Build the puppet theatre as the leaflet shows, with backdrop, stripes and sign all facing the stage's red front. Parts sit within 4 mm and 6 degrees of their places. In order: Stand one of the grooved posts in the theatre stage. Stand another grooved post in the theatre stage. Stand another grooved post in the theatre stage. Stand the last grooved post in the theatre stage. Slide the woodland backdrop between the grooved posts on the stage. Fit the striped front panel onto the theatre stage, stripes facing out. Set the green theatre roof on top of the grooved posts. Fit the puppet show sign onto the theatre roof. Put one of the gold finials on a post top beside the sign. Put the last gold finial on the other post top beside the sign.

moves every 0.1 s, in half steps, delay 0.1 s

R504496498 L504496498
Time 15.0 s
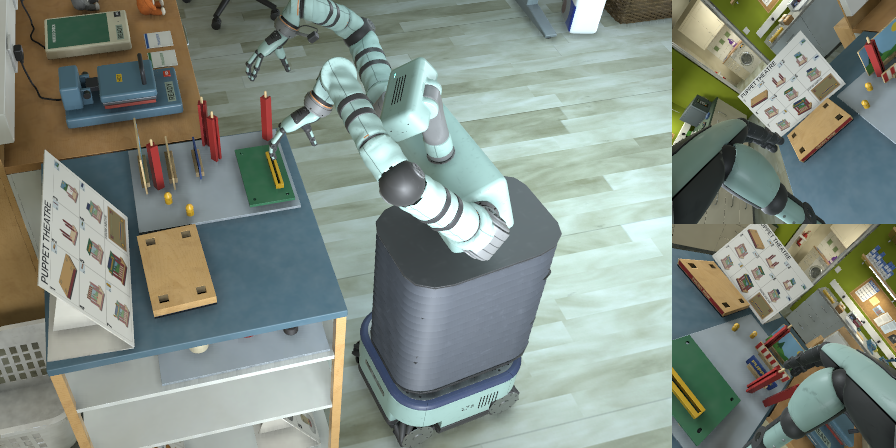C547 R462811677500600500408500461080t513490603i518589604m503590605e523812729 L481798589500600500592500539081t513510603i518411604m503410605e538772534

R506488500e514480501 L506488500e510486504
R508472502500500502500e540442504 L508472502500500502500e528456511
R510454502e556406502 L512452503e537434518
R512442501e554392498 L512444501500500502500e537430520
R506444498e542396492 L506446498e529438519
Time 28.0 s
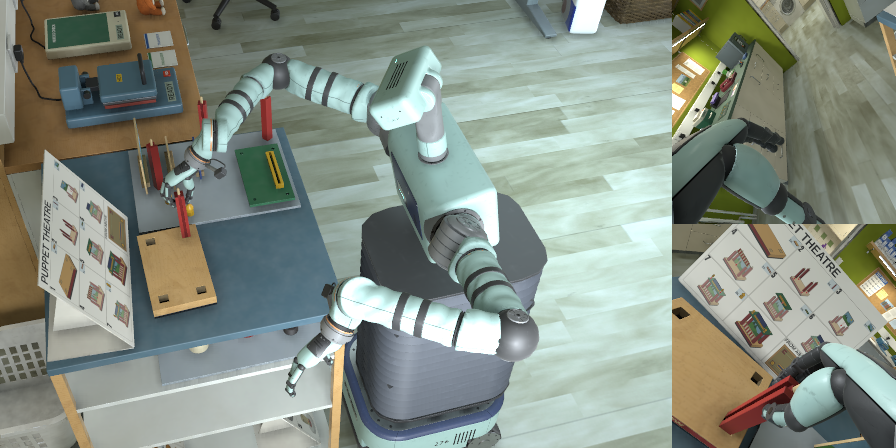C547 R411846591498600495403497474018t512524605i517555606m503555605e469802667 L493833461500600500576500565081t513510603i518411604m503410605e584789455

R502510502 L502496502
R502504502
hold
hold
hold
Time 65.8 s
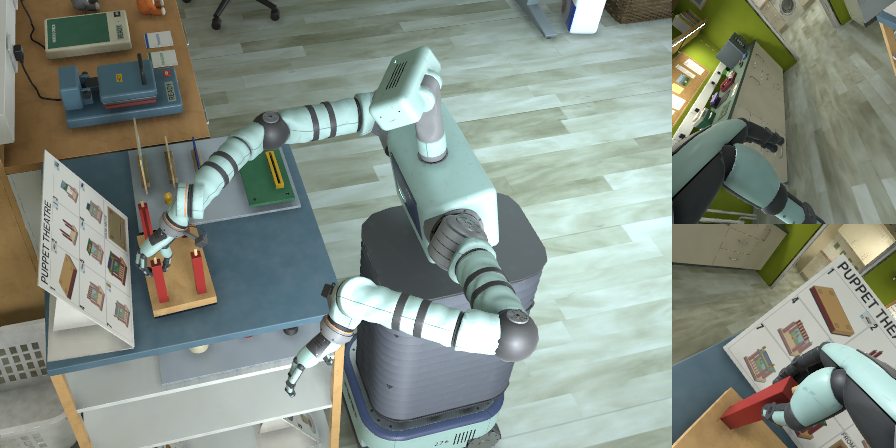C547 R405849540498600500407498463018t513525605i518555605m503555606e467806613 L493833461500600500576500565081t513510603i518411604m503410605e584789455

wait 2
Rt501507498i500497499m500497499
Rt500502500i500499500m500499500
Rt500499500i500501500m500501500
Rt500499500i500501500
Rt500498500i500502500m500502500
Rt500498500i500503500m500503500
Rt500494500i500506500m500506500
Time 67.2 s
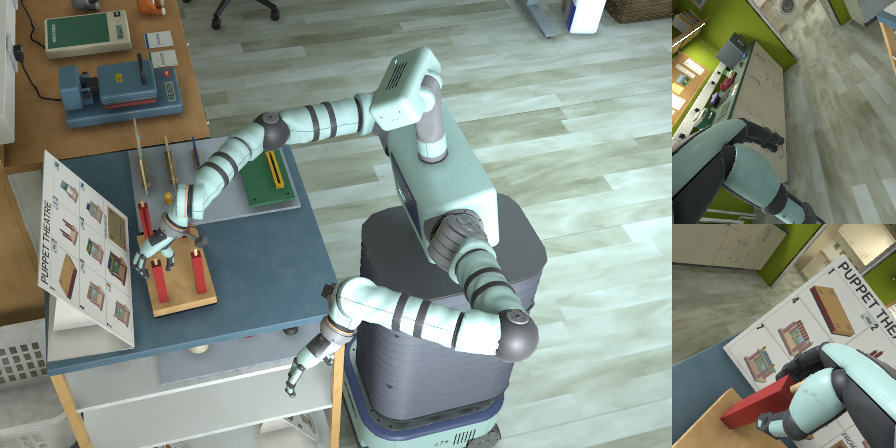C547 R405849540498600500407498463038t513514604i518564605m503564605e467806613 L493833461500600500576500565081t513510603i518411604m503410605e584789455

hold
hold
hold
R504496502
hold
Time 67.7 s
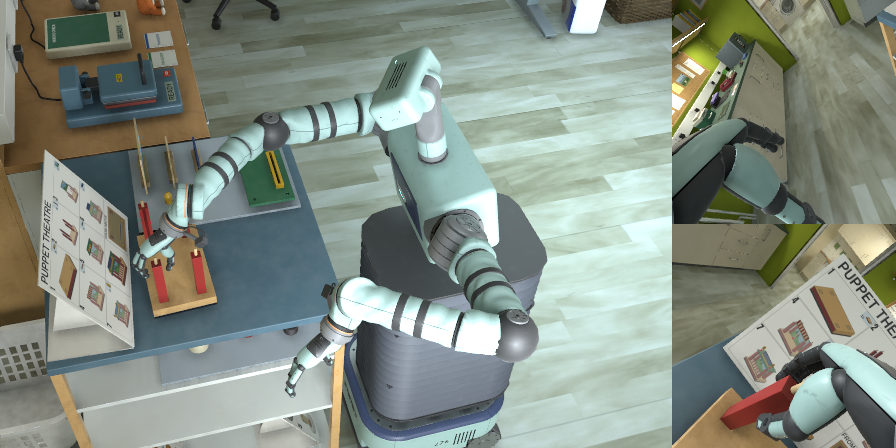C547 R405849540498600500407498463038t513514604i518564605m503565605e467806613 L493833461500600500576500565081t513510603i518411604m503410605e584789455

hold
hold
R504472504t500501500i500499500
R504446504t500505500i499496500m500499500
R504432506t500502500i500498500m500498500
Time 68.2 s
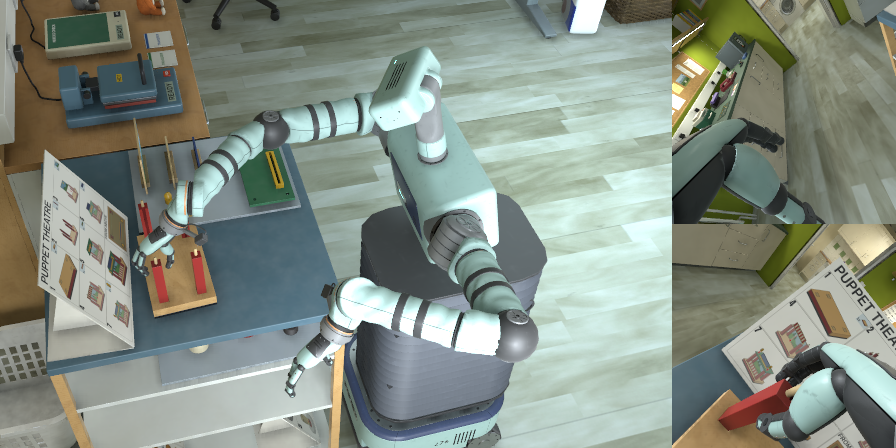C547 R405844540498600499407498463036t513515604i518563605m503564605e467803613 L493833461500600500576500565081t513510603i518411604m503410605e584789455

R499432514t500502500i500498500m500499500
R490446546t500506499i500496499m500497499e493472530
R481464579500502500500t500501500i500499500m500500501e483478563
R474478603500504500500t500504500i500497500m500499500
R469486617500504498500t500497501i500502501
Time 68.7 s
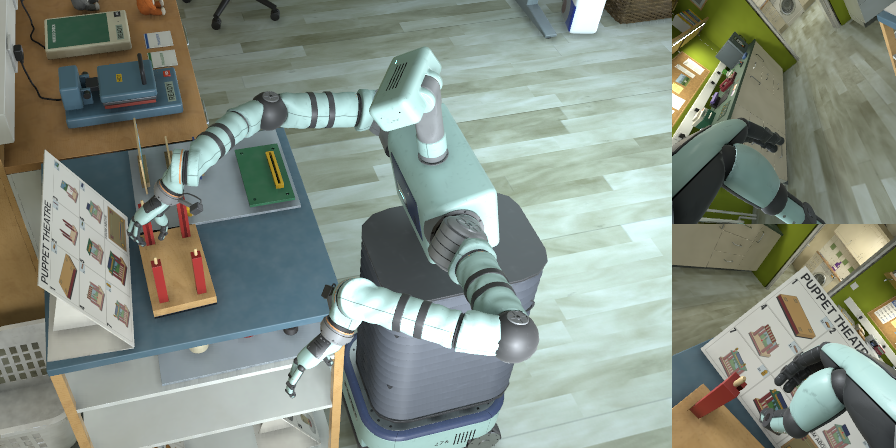C547 R402832551498600500407498464029t513519604i518560605m503562605e466797621 L493833461500600500576500565081t513510603i518411604m503410605e584789455

R469492621500504498500i500502500m500499500
R469498619
R469500617500502500500
R469500619500504500500
R469502619502504498500e509506564
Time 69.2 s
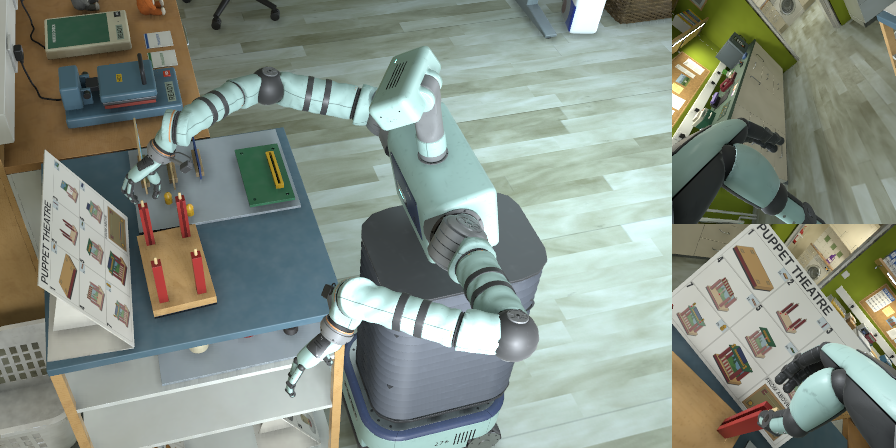C547 R392831587498600499405498467032t513517605i518562605m503562605e464798651 L493833461500600500576500565081t513510603i518411604m503410605e584789455

R467504619502504498500e510504554
R467504617e512508551
R469506619500504500500
R469508619500504500500
R469510617500504498500
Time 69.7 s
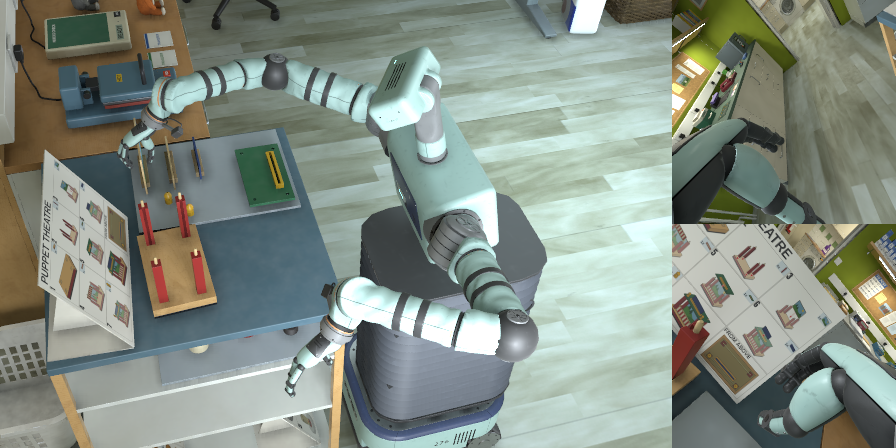C547 R383834619499600500404499470032t513517605i518562605m503562605e468800666 L493833461500600500576500565081t513510603i518411604m503410605e584789455

R469512615500504498500
R469516615500504500500
R471524609502504500500
R474530599502504500500
R483534569
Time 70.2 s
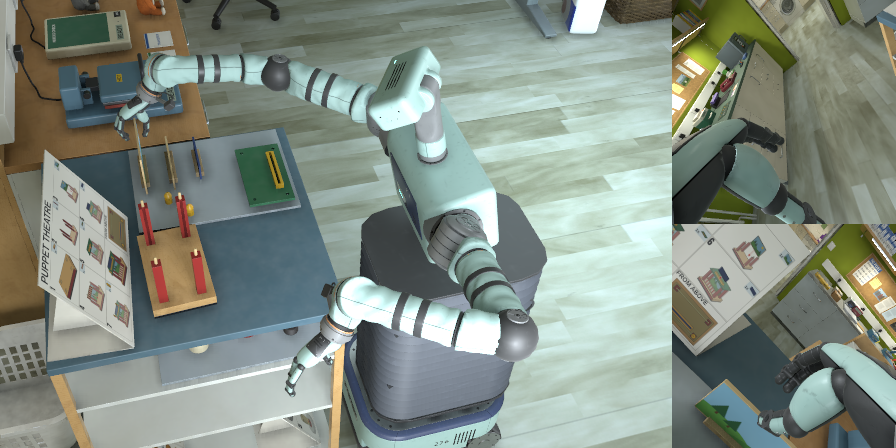C547 R375839647501600500404501473032t513517605i518562605m503562605e469804669 L493833461500600500576500565081t513510603i518411604m503410605e584789455

R492532536
R499520514
hold
hold
hold
hold
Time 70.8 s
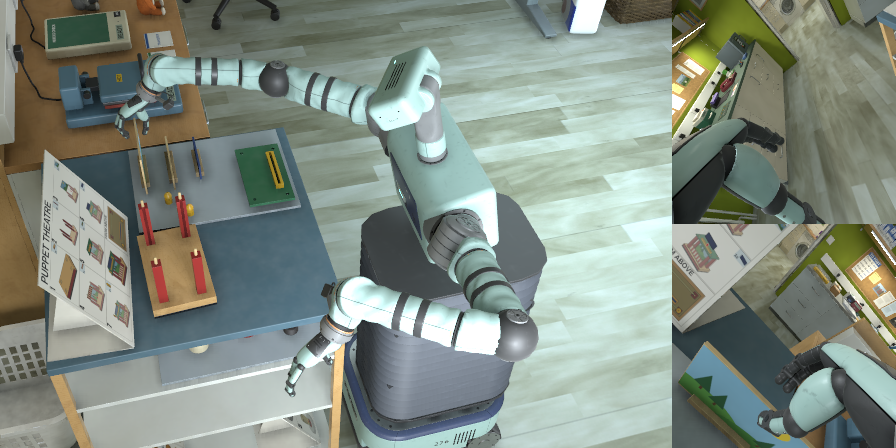C547 R373845655500600500403500474032t513517605i518562605m503562605e468808667 L493833461500600500576500565081t513510603i518411604m503410605e584789455

hold
R504496496
hold
R504496498
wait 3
R504514500t500506500i500495500m500495500
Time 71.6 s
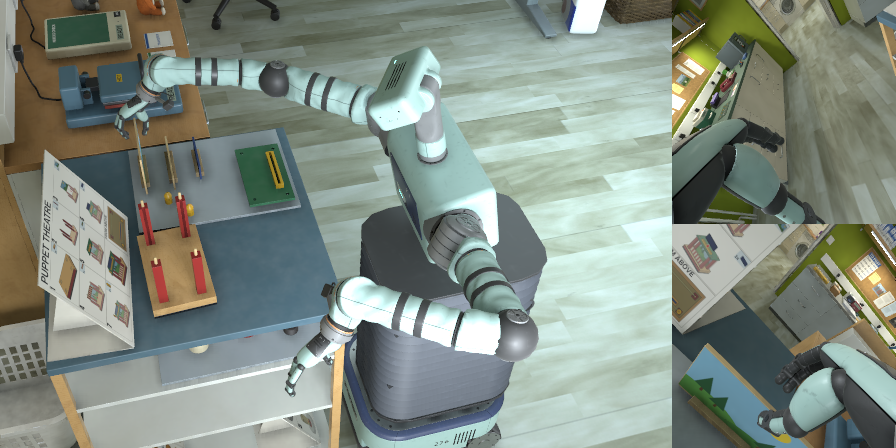C547 R373845654500600500403500474032t513517605i518562605m503562605e468808667 L493833461500600500576500565081t513510603i518411604m503410605e584789455

R506532500
R506544500t500506500i500495500m500495500
R504546500t500505500i500495500m500495500
R504542500t500504500i500495500m500495500
R504532500t500504500i500495500m500495500
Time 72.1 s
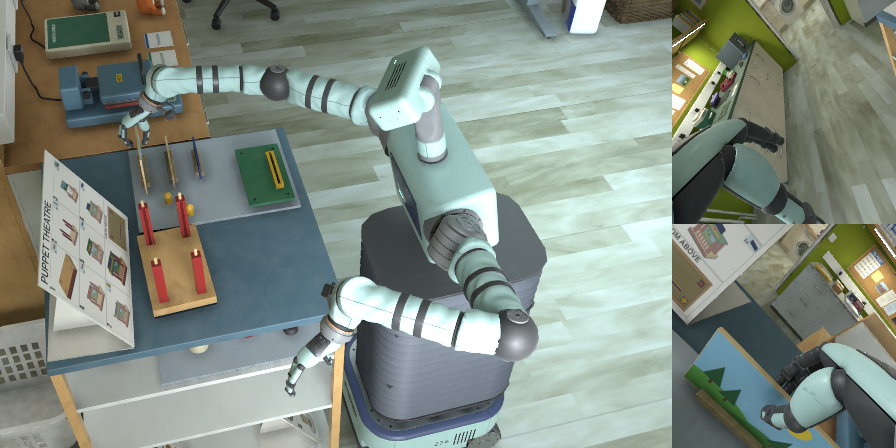C547 R373856654501600500403501474018t513524605i518555605m503555605e468814668 L493833461500600500576500565081t513510603i518411604m503410605e584789455

R504516500t500505500i500495500m500495500
Rt500505500i500495500m500495500
Rt500505500i500495500m500495500
Rt500505500i500494500m500495500
Rt500505500i500494500m500494500
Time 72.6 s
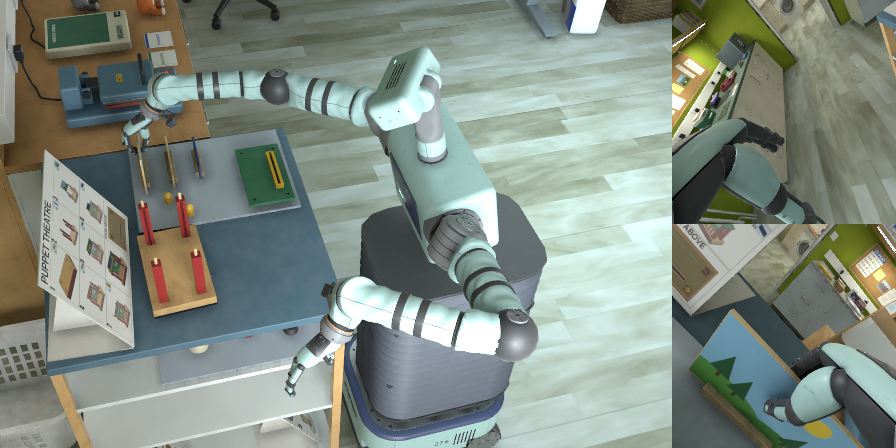C547 R373859654500600500403500474004t513531605i518548606m503548606e468815668 L493833461500600500576500565081t513510603i518411604m503410605e584789455

Rt500502500m500498500
Rt500506497i499497498m500499498
Rt501511496i499496497m500498498
Rt501513495i499495497m500497498
Ri500494497
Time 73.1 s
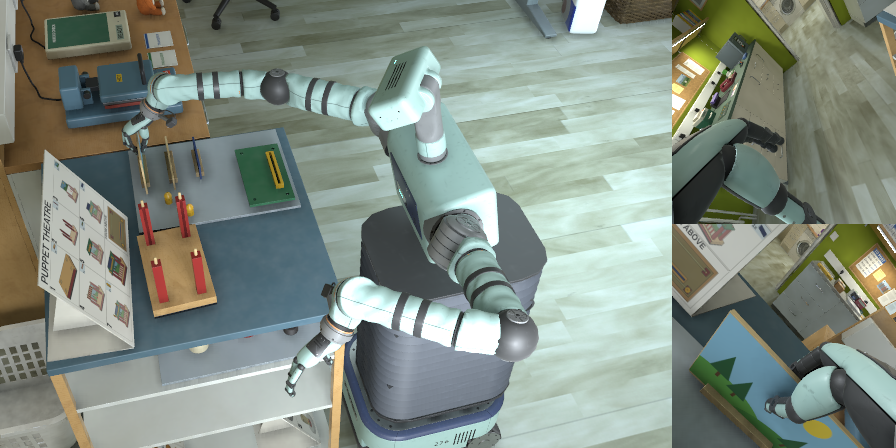C547 R373859654500600500403500474001t513532605i517546605m503546605e468815668 L493833461500600500576500565081t513510603i518411604m503410605e584789455

Rt502511496i500493497
Rm501496498
hold
Ri499494498
Rt501511496
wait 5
R504470500e498482494
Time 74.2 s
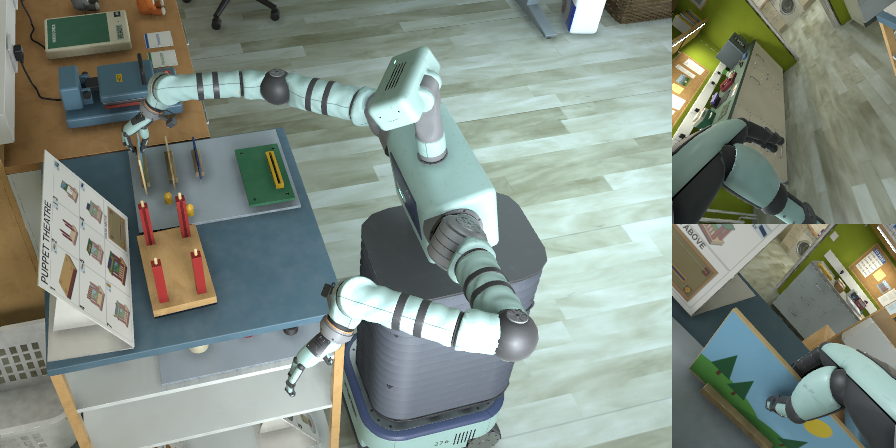C547 R373859654500600500403500474001t513533604i517546605m504546605e468815668 L493833461500600500576500565081t513510603i518411604m503410605e584789455

R504442498
R506414492
R509396482
R513390467500500502500
R518392451
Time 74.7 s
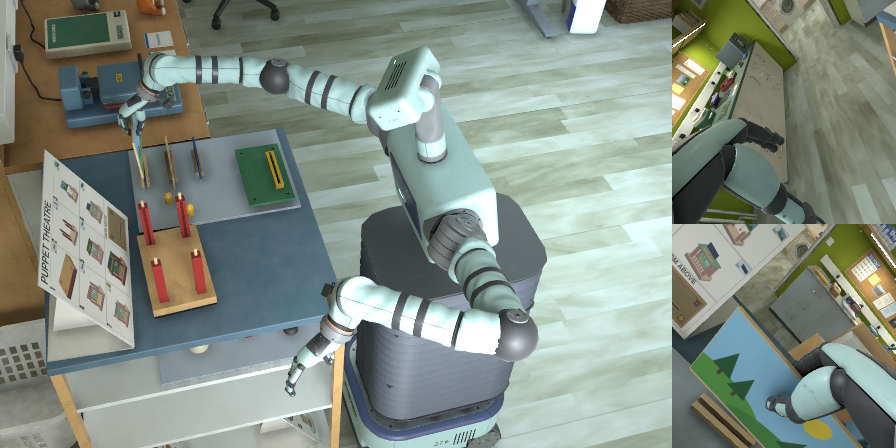C547 R374840651500600500403500474000t513533604i517546605m504546605e468806668 L493833461500600500576500565081t513510603i518411604m503410605e584789455

R523404435500498502500
R525418419
R528432407500498502500e497462472
R530444399500498502500
R535456393498498502500
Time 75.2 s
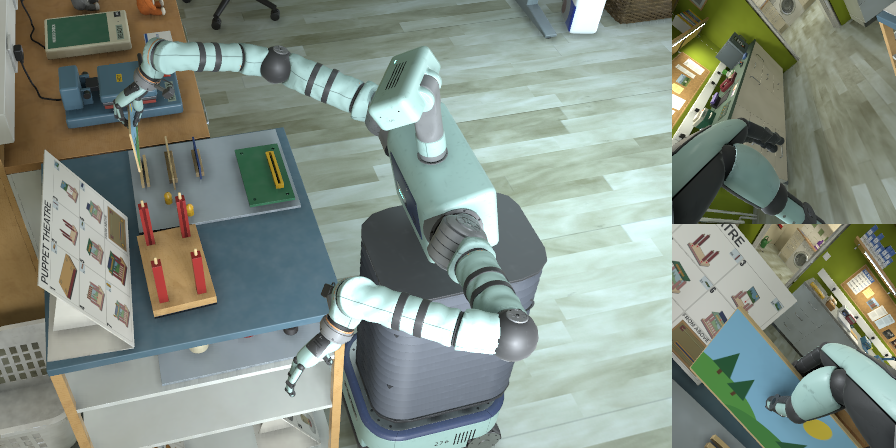C547 R380816627498600500404498473000t513533604i517546605m504546605e469793663 L493833461500600500576500565081t513510603i518411604m503410605e584789455

R535468389498496502500
R533476389
R535482389498498502500
R535484389498496504500
R535486389
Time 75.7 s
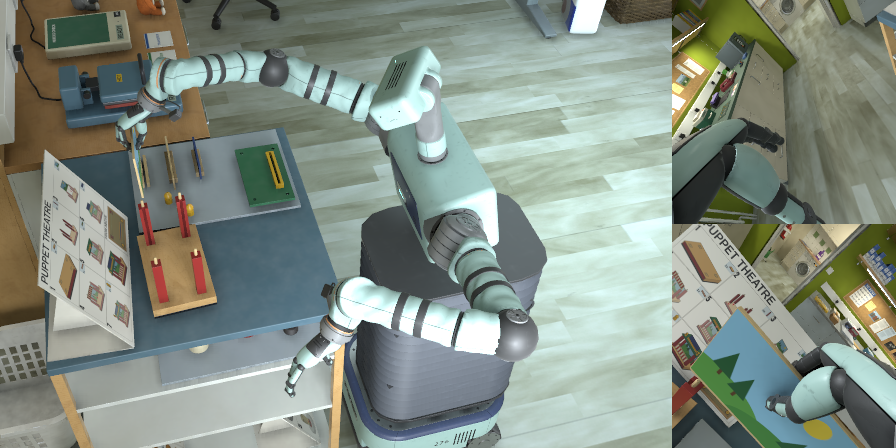C547 R389811596496600499405496470000t513533604i517546605m504546605e466789651 L493833461500600500576500565081t513510603i518411604m503410605e584789455

R535488389500498502500e497486426
R535494389498498502500e499490424
R533500393498496504500e501496424
R530506405
R521516439
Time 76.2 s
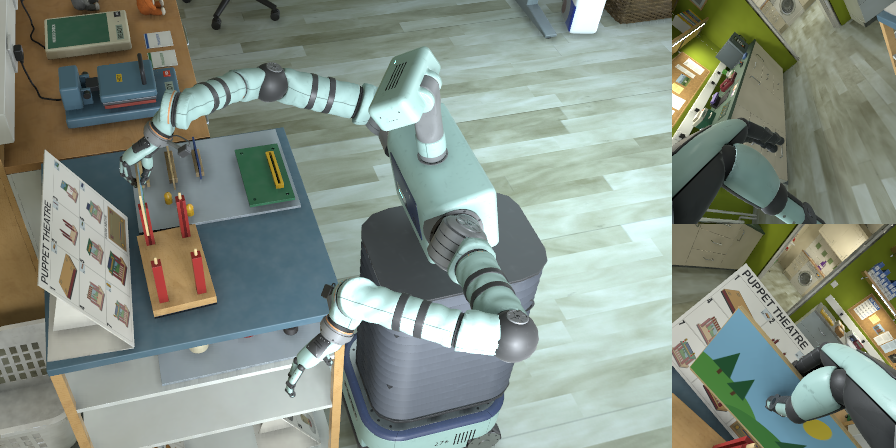C547 R397810566493600499405493468000t513533604i517546605m504546605e466787632 L493833461500600500576500565081t513510603i518411604m503410605e584789455

R511524470
R506514492
hold
hold
R502496502
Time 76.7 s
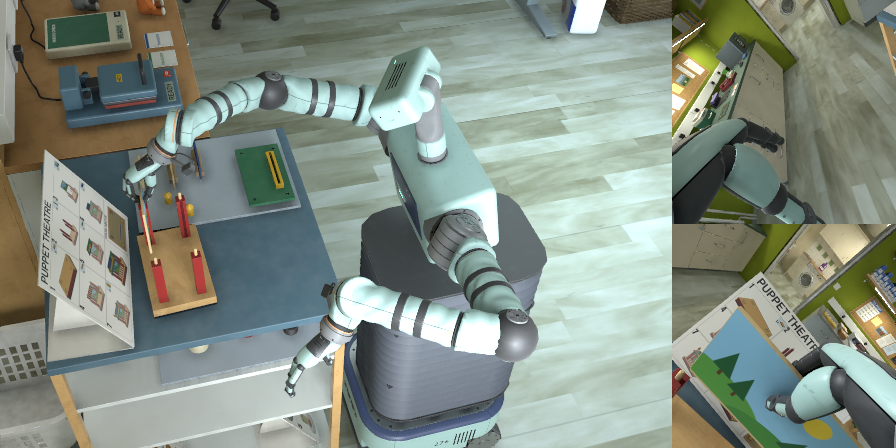C547 R398814562493600499406493468000t513533604i517546605m504546605e466788629 L493833461500600500576500565081t513510603i518411604m503410605e584789455

hold
hold
hold
hold
R504496506
R504496508
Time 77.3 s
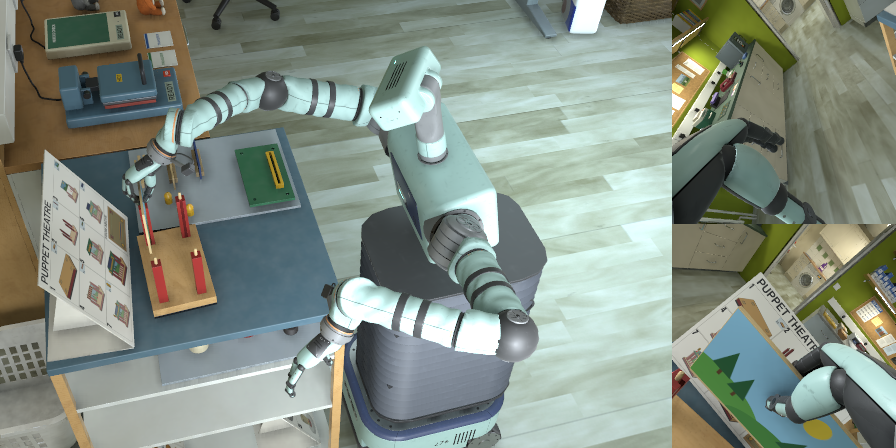C547 R398814561493600499406493468000t513533604i517546605m504546605e466788629 L493833461500600500576500565081t513510603i518411604m503410605e584789455

hold
hold
hold
R502500504500494500500
R502502504500490500500
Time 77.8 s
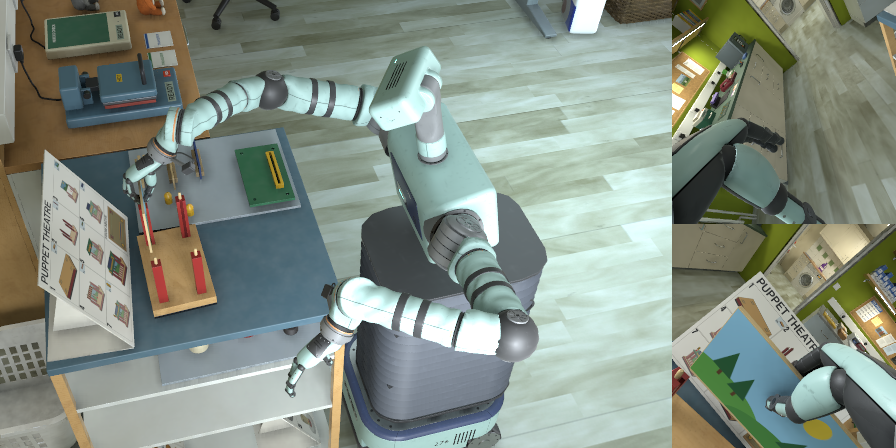C547 R398814562493600499406493466000t513533604i517546605m504546605e466789630 L493833461500600500576500565081t513510603i518411604m503410605e584789455

R502510506500492498500
R502520504
R502522502
R504520502
R504510504
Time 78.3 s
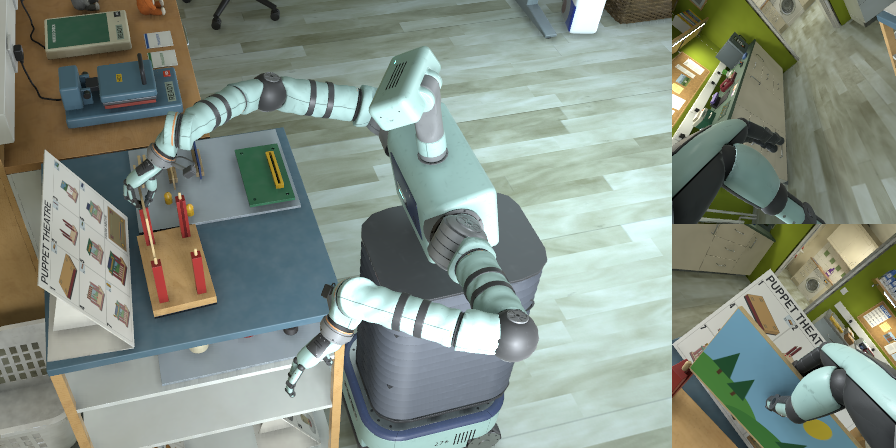C547 R398820562494600499407494463000t513533604i517546605m504546605e465792631 L493833461500600500576500565081t513510603i518411604m503410605e584789455

hold
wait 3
R502498502
R502496500
hold
hold
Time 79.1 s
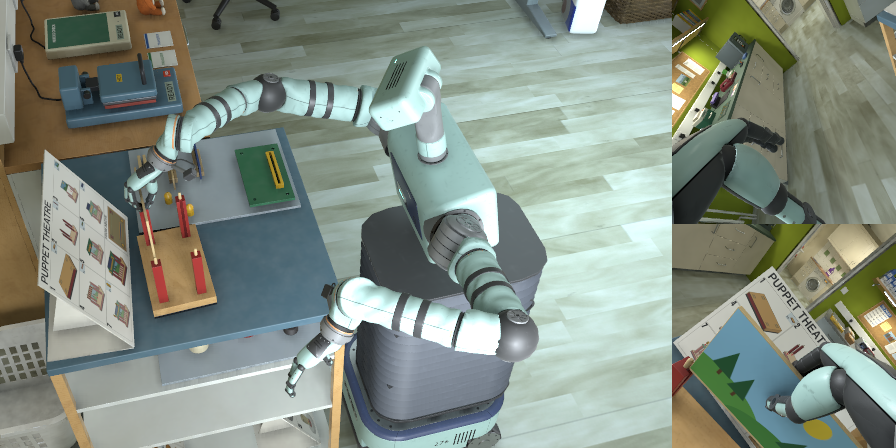C547 R398820562494600499407494463000t513533604i517546605m504546605e465792631 L493833461500600500576500565081t513510603i518411604m503410605e584789455

hold
R502498504
R502500506
R502502504
R502506502
R502508502
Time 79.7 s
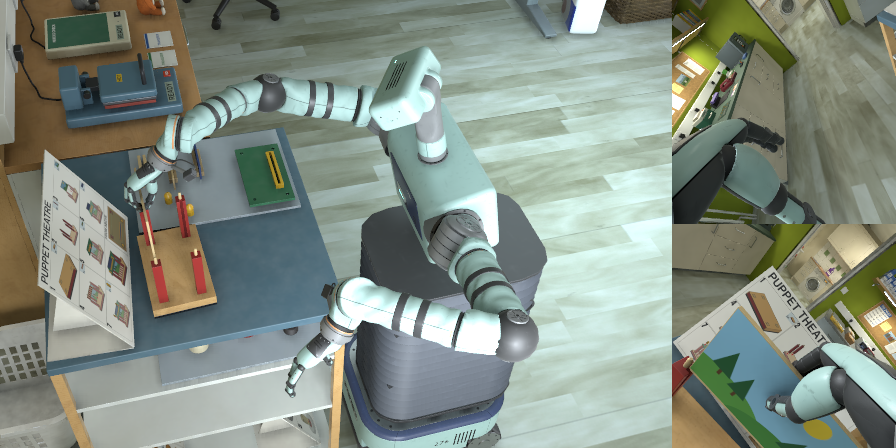C547 R398821562494600499407494463000t513533604i517546605m504546605e465792632 L493833461500600500576500565081t513510603i518411604m503410605e584789455

R504508504
hold
R502498504
hold
hold
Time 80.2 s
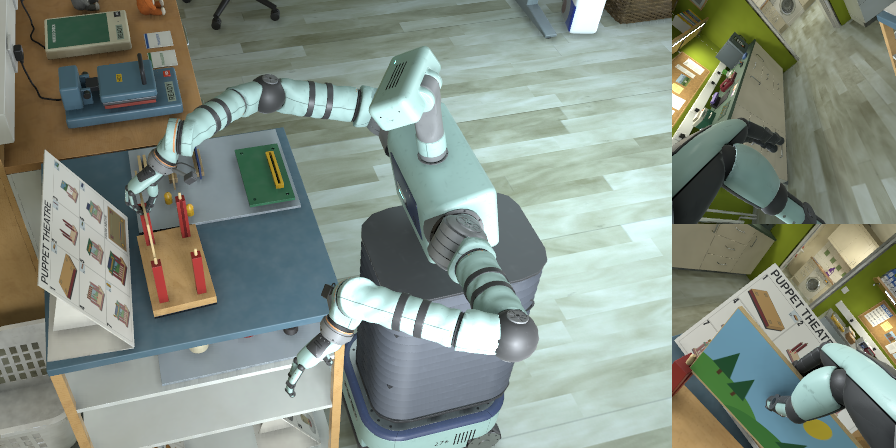C547 R398823562494600499407494463000t513533604i517546605m504546605e465793632 L493833461500600500576500565081t513510603i518411604m503410605e584789455

R502520502
R502544504
R504558504
R504566504
R502568502e496530504
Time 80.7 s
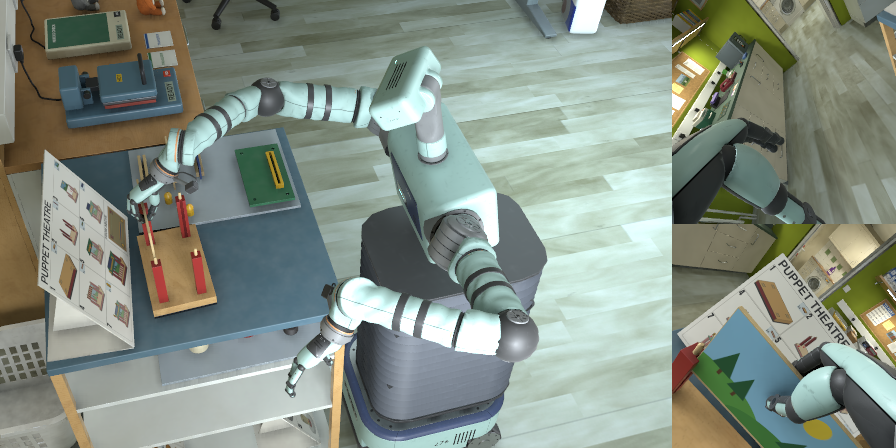C547 R398832562494600499407494463000t513533604i517546605m504546605e464797634 L493833461500600500576500565081t513510603i518411604m503410605e584789455

R502566502
R504562502
R502554504
R502540504
R504524502
